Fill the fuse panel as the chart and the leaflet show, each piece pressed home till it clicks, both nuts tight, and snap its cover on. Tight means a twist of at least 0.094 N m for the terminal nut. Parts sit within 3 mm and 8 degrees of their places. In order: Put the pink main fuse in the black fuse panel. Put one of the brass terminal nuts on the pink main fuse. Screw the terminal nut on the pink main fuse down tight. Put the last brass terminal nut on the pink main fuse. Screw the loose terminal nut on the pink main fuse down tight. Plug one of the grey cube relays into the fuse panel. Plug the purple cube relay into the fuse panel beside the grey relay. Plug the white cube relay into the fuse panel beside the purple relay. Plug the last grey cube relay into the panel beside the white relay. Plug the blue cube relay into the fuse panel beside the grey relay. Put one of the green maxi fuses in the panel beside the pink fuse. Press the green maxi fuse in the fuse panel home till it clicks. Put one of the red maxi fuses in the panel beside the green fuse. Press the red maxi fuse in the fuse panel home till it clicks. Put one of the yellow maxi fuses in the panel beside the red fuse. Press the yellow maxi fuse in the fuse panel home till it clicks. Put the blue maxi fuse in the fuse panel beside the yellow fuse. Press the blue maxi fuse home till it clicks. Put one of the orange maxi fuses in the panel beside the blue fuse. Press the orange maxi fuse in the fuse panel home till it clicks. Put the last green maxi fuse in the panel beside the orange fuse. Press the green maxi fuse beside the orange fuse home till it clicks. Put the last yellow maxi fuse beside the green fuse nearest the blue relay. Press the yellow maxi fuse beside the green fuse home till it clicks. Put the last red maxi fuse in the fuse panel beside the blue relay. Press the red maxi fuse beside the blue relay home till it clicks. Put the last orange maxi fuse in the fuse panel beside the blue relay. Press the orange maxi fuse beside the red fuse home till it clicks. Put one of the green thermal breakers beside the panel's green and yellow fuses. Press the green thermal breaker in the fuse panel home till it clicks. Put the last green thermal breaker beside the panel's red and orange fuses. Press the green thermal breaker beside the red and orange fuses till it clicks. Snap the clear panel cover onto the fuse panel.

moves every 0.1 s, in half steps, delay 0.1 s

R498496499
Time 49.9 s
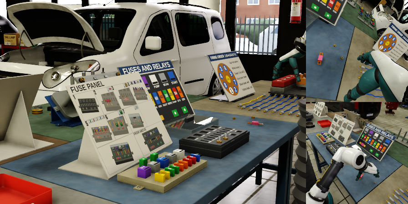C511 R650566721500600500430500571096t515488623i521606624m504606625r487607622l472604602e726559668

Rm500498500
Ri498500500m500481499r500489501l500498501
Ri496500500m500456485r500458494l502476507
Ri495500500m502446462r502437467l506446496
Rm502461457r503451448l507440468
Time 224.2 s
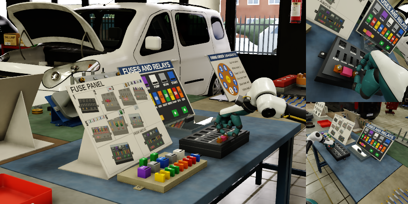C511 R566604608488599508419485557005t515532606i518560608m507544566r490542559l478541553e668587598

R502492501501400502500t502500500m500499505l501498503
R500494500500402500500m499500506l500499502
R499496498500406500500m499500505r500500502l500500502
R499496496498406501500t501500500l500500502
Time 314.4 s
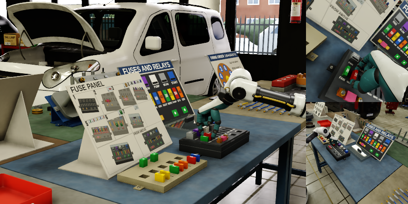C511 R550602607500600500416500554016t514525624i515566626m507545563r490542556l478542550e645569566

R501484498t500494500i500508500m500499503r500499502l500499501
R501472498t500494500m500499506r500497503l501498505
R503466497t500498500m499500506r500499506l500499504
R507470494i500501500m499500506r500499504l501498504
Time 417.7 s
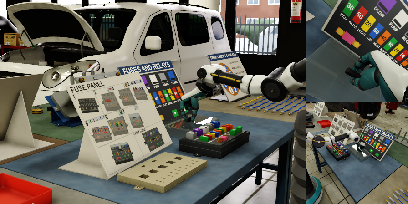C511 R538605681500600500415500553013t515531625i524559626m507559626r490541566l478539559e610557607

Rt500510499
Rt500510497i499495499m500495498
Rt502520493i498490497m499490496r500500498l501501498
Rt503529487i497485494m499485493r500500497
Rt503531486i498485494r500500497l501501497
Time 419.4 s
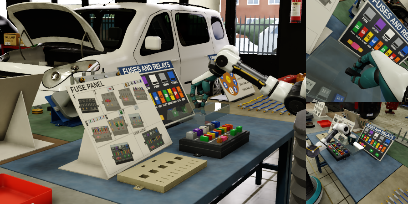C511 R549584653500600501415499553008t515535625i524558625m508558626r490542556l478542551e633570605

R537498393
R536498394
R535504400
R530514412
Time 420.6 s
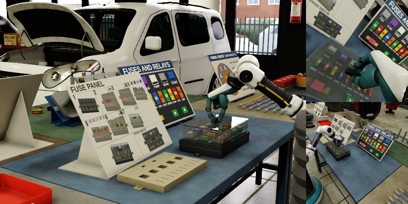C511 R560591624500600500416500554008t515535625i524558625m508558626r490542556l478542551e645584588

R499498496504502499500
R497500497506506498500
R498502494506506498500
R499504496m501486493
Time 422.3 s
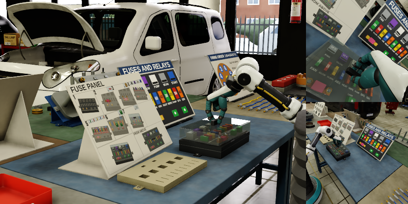C511 R559593623500600503416499555008t516535625i524559626m504558626r490543556l478542551e644586585

R501506498
R501508498
hold
hold
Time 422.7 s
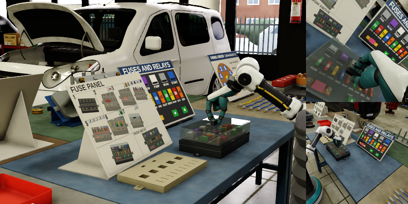C511 R559593623500600503416498554008t516535625i524559626m504558626r490543556l478542551e644585585

R501506498t503530487i497484493
R503502497
R503502497502494499500
R505502496502490499500
R505502496500492500500
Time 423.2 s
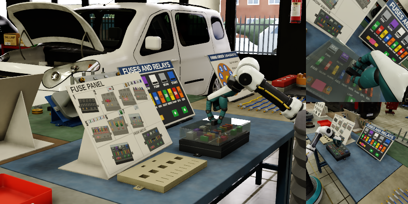C511 R560593623500600503414498552008t516535625i524559626m504558625r490543556l478542551e645585586

R504504499t501530487i496483493
R499504498
hold
R499504496501502498500
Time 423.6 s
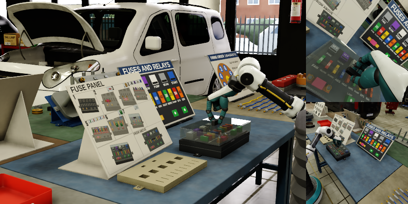C511 R560593623500600503414499551008t516535625i523559626m504557625r490543556l478542551e646585587

R501504496
R503504495500498500500
R503504497500496500500
Rt501529487
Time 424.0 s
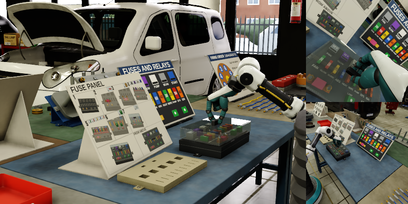C511 R560593623500600503414499550008t516536625i523559626m504558625r490543556l478542551e646585587

R501506498
hold
R501508498
Rt500529487
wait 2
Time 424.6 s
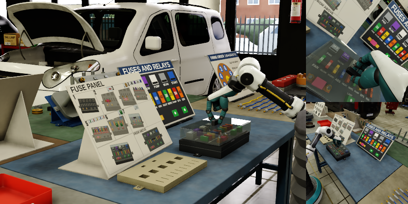C511 R560593623500600503413499550008t516536625i523559626m504558625r490543556l478542551e646585587

R501518498
R501526498t499529487
R501536498t503531486i498484494m502486493
R502544499
R500548500
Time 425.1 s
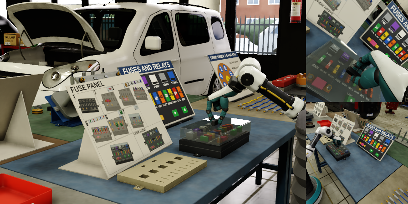C511 R560593623499600504413497550008t516536625i523560626m507558626r490543556l478542551e646585586

R499546498
R499528496
R499510496
R499506496
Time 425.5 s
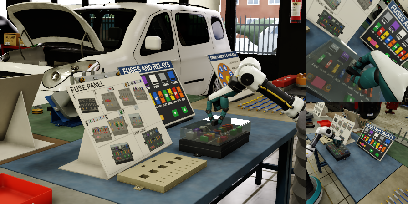C511 R560593623501600503413499550008t517536625i524559626m508558625r490543556l478542551e646584587

hold
hold
R500516494
R501526496
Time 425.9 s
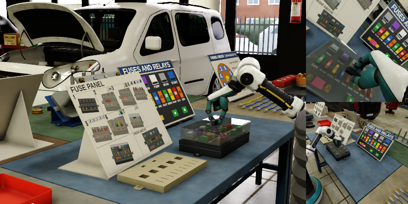C511 R560593623500600504413498550008t517535625i524559626m508558625r490543556l478542551e646585587

R501542496
R499556496
R499560496
R499556496
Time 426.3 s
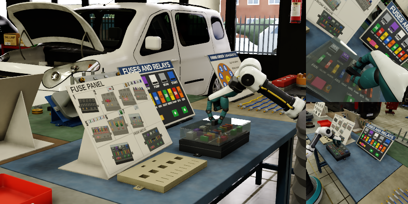C511 R560593623499600505413497550008t517536624i524560626m508558626r490543556l478542551e646585586

R493502504500500500500
hold
hold
R502502491
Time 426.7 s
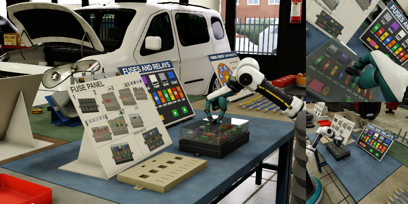C511 R559593624499600504413497550008t517535625i524559626m508558626r490543556l478542551e646584587

hold
R502498493
R501492496
R501488498
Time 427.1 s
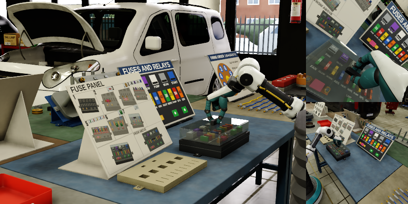C511 R559593624499600504413497550008t517535625i524559626m508558626r490543556l478542551e646585587

R501486498
R503490495502498501500
R504492491504496501500
R504494491505494503500
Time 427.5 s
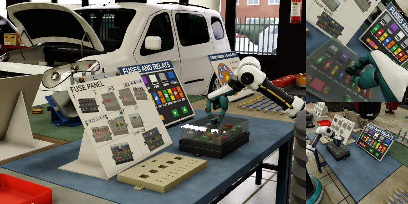C511 R560592623498600506413496549008t517535625i524559626m508558626r490543556l478542551e647585587

hold
hold
hold
hold
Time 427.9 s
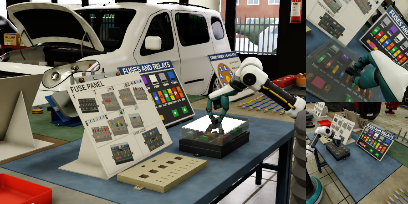C511 R560592623497600507412494547008t517535625i524559626m508558626r490543556l478542551e648585587

hold
R499498498
hold
hold
hold
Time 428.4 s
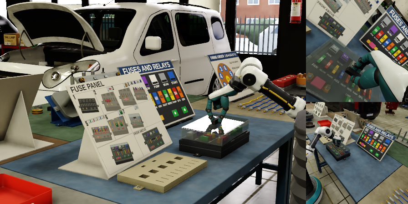C511 R560592623497600507412494547008t517535625i524559626m508558626r490543556l478542551e648585587

R499498498498502499500
R500498500
R500500500498502499500
R499500498
hold
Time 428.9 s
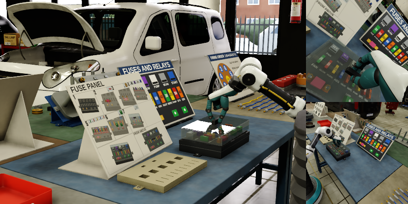C511 R560593623498600505413496548008t517535625i524559626m508558626r490543556l478542551e648584587

hold
hold
R498496499
R496496501
hold
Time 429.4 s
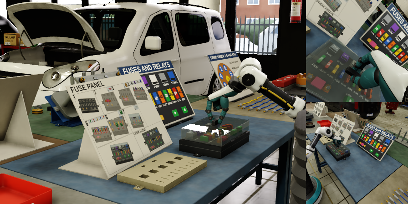C511 R560593623498600505413496548008t517535625i524559626m508558626r490543556l478542551e647584587

R499498498t503531486i497485494m497486493
R501500498
R501504498
R499504498
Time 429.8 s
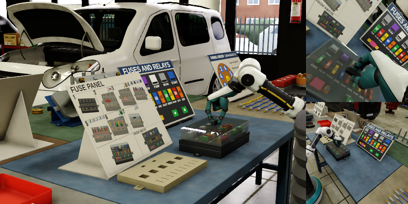C511 R560594624498600505413496548008t516535625i524559626m507558626r490543556l478542551e648584587

R499504498
R499504498
hold
hold
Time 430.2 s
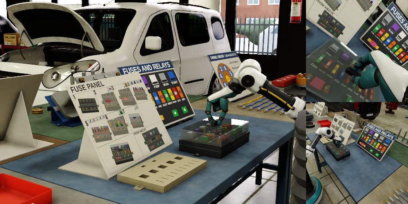C511 R560594624498600505413496548008t516536625i523559626m507558626r490543556l478542551e648584587

R499512498
R499520498
R499530498
R499538498
R499540498
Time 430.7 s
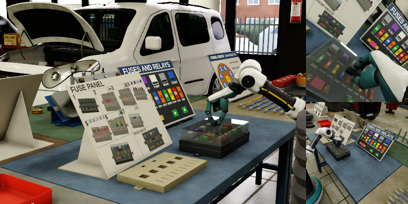C511 R560594624497600505413495548008t516536624i523559626m507558626r490543556l478542551e648585586

R498538499t503530487
R498520501
R500502500
R499498498
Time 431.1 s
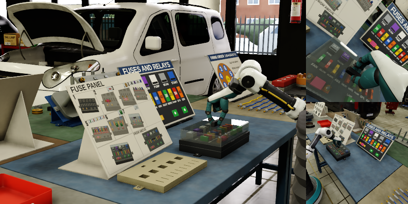C511 R560594624498600505413496548008t516536624i523559626m507558626r490543556l478542551e648584587

hold
hold
R501498496t501524491i498488496m499490495
R501498496t500508498i499496499m499496499
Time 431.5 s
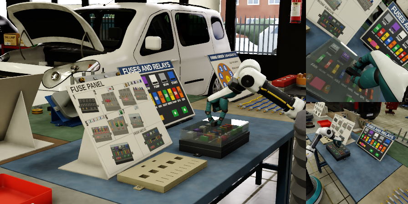C511 R560594624498600505413496548008t516536625i523559626m507558626r490543556l478542551e648585587

R501496496t500498500i500501500m500501500
R501492496t500496500i500503500m500503500
R501474496t500495499i500504499m500504499
R501450496t500487500i500513499m500513499r500498504l500498504
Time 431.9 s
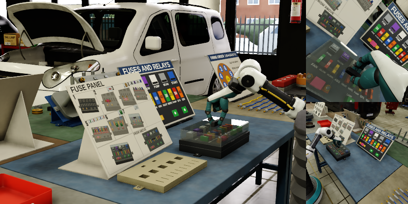C511 R560594623498600505413496548014t516533625i524562626m507562626r490543556l478542551e648584587

R499426496t499489500m500512499r500499504l500499503
R499414498t499493500i500506500m500507500r500498507l501498505
R499402498l501499503
R499400498r500500503
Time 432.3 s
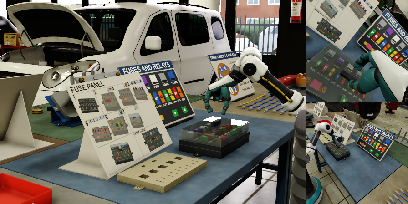C511 R560581623498600505413496548036t515522625i524574625m507573625r490541561l478540554e644581593

R499410496i500499500r500500502l500500502
R499428496m499499500r500500502
R499456496l500500502
Rr500500502l501500502
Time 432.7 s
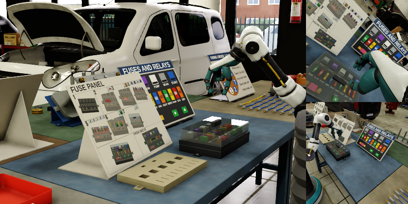C511 R560563623498600505413496548035t515521624i523572625m506572626r490540565l478539558e634574601

hold
hold
hold
hold
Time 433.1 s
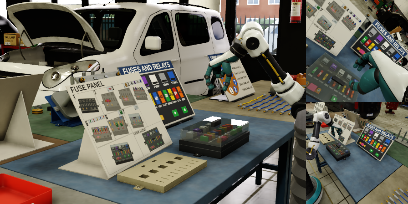C511 R560562623498600505413496548035t515521624i523572625m506572626r490540566l479539559e634574601

hold
hold
hold
hold
